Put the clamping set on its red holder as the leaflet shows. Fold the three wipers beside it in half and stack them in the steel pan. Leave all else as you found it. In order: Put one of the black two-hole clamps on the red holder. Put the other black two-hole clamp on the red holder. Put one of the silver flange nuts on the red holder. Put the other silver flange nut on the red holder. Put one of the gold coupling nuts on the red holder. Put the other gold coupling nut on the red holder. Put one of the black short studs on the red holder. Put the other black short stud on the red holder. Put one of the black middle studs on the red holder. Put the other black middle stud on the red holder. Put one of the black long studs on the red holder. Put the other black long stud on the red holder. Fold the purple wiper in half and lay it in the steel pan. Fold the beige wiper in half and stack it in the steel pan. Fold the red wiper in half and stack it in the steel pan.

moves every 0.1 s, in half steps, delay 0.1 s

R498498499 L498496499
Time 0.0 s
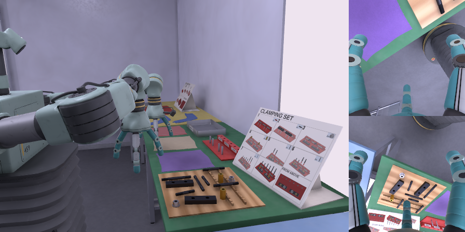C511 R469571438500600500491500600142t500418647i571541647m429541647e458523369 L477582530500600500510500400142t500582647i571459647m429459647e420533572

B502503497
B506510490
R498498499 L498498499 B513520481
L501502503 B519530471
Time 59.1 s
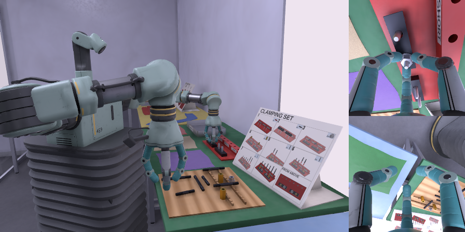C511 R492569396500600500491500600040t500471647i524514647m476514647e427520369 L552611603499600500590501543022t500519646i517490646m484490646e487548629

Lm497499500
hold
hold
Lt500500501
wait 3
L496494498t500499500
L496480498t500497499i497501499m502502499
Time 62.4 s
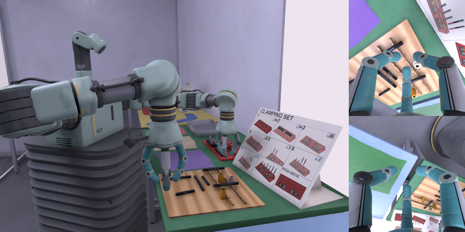C511 R492569395500600500491500600040t500471647i524514647m476514647e427520369 L553598511500600500599500512026t500521647i518489646m481489646e522549574

L504534423498508499500
L505538448
L503532468
L501518485
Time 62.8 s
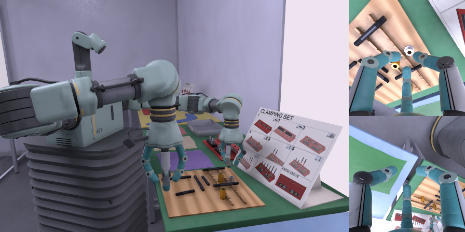C511 R492569395500600500491500600040t500471647i524514647m476514647e427520369 L554603496500600500600500507026t500521647i518489646m481489646e524551559

L498506495
hold
hold
hold
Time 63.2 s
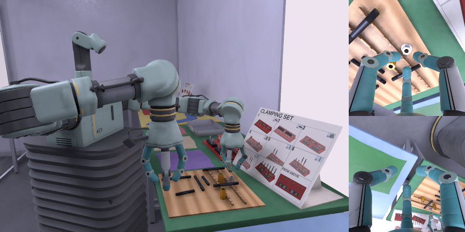C511 R492569395500600500491500600040t500471647i524514647m476514647e427520369 L555605494500600500600500507026t500521647i518489646m481489646e524553557

hold
L500498504
L499498506
L499498506
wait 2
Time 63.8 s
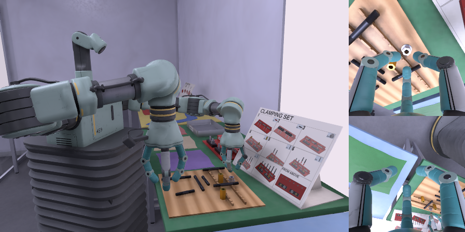C511 R492569395500600500491500600040t500471647i524514647m476514647e427520369 L555605494500600500600500507026t500521647i518489646m481489646e524553558

hold
L499504502500498500500
L499510502500494500500
L499520502500490500500
L497524501500486500500
L497528501500488500500
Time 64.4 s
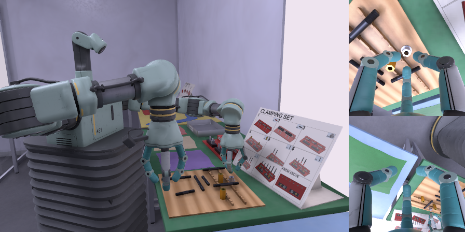C511 R492569395500600500491500600040t500471647i524514647m476514647e427520369 L555607494500600500600500510026t500521647i518489646m481489646e524554558

L497526501500490500500
L499528502500494500500
L499526502
L499522502
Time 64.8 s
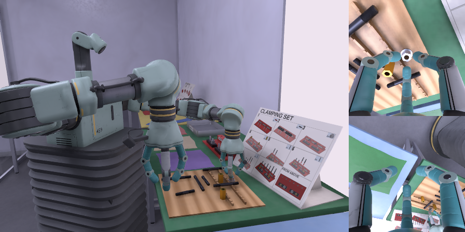C511 R492569395500600500491500600040t500471647i524514647m476514647e427520369 L555612494500600500599500516026t500521647i518489646m481489646e523558557

L497516501
L497510501
Le501496494
hold
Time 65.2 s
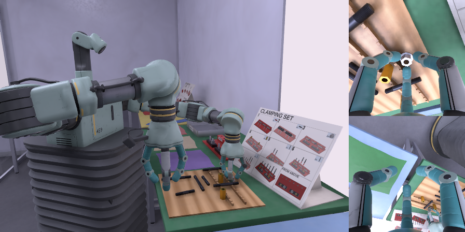C511 R492569395500600500491500600040t500471647i524514647m476514647e427520369 L555616494500600500599500516026t500521647i518489646m481489646e523560557

hold
hold
Lt500496500i497502500m503502500
Lt500491500i493504500m507504500
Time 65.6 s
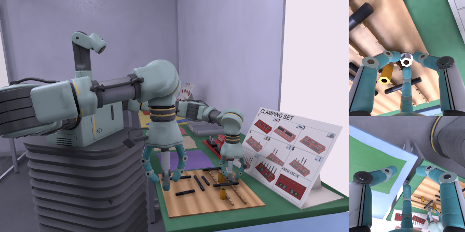C511 R492569395500600500491500600040t500471647i524514647m476514647e427520369 L555616494500600500599500516026t500521647i518489646m481489646e523559557

Lt500495499i494503498m506503498
Lt500498500i498501500m502501500
Lt500496498i495503498m505503498
Lt500489495i489507494m512507494
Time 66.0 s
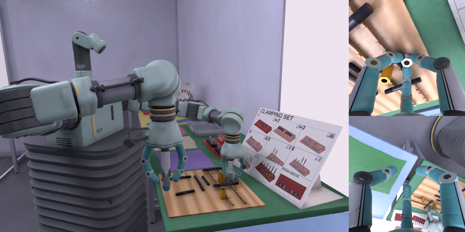C511 R492569395500600500491500600040t500471647i524514647m476514647e427520369 L555616494500600500599500516018t500517647i514491646m485491646e523559557

Lt500484492i481511489m519511489
Lt500484492i481512488m519511488
Lm519511488
hold
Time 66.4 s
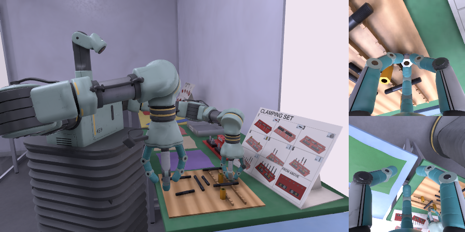C511 R492569395500600500491500600040t500471647i524514647m476514647e427520369 L555616494500600500599500516013t500514646i512492646m486492646e523559557

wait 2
L496480503
L496460503
L495432502
L494414508
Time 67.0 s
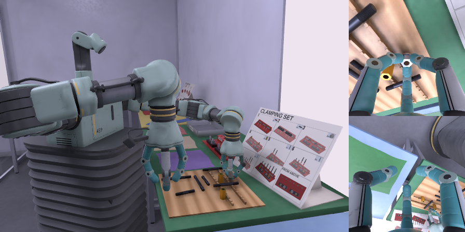C511 R492569395500600500491500600040t500471647i524514647m476514647e427520369 L555614494500600500599500516013t500514646i512492646m486492646e523557557

L494412529
L495420556500502500500
L497448584
L499472606500504500500
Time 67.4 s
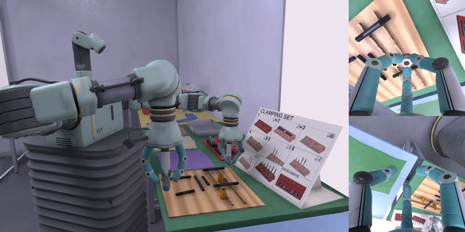C511 R492569395500600500491500600040t500471647i524514647m476514647e427520369 L554600497500600500599500516013t500514646i512492646m486492646e524549561

L500490615499504502500
L503496619500506500500
L501496618
L501498618502504501500
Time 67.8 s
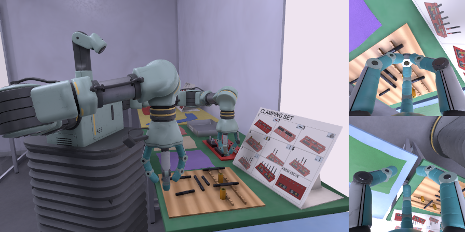C511 R492569395500600500491500600040t500471647i524514647m476514647e427520369 L554597518501600499599500513013t500514646i512492646m486492646e521546578

L501496618502504501500
L502496616e463502582
L502496616500504500500i483513489m520510488
L500498615500506500500
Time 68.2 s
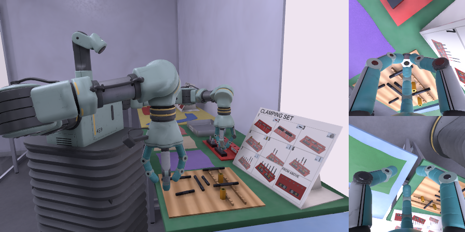C511 R492569395500600500491500600040t500471647i524514647m476514647e427520369 L555597538500600500599500511013t500514646i512492646m486492646e515545594

L499498617
L499498617500504500500
L501498618500504500500
L501498614502504501500
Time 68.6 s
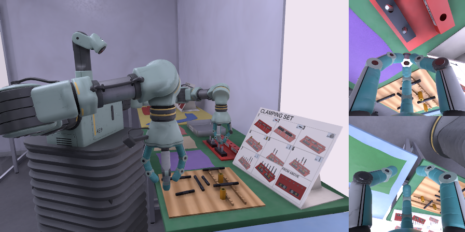C511 R492569395500600500491500600040t500471647i524514647m476514647e427520369 L555597558500600500600500508013t500514646i513493646m487492646e507545608

L505508602502504501500
L507516585
L507522560
L506520539
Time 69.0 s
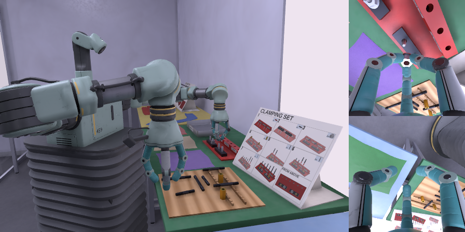C511 R492569396500600500491500600040t500471647i524514647m476514647e427520369 L556599575500600500600500506013t500514646i513493646m487492646e500544617

L503512520
hold
L497500501
hold
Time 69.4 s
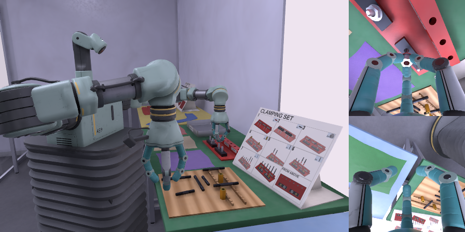C511 R492569396500600500491500600040t500471647i524514647m476514647e427520369 L557601579500600500600500506013t500514646i513493646m487492646e498545619

hold
hold
hold
L497496496
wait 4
L496498498498500499500
L496500498
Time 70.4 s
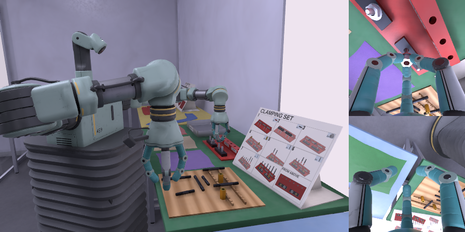C511 R492569395500600500491500600040t500471647i524514647m476514647e427520369 L557601579500600500600500506013t500514646i513493646m487492646e499545619

L496502500
L497506501
L498508499
L498510499
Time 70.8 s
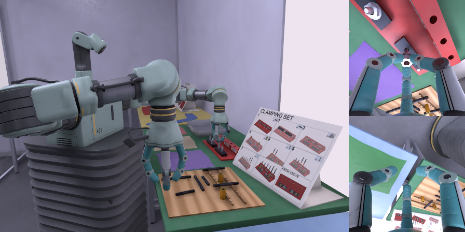C511 R492569395500600500491500600040t500471647i524514647m476514647e427520369 L557602579500600500600500506013t500514646i513493646m487492646e498545619

L496510498
L496512500
L496512500
L498512499i482512488m519511488
